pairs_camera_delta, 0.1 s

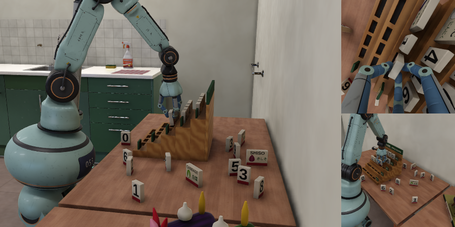R 9 3 1503, 7 92 37, 98 1 -21, 18, tips 0 -21 147, 12 8 146, -13 8 145. Base. Camera 1333, 0 -97 -24

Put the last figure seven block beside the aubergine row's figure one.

position x=-3 y=+5 z=-1 rotation rx=+0.0 ry=+0.0 rz=+0.0 grip=-15 thumb thumb_x=+0 thumb_y=+7 thumb_z=-2 index index_x=+1 index_y=-1 index_z=+0 middle middle_x=+5 middle_y=-8 middle_z=-4
